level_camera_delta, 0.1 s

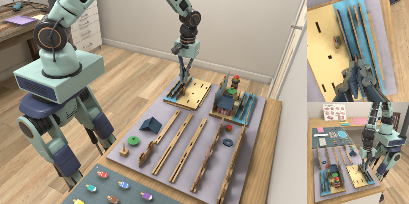R 146 583 960, 0 100 0, -89 0 46, 2. Base. Camera 662, 0 60 80, 100 -1 0

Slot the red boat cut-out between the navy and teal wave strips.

R500500500500500500498 B500500500
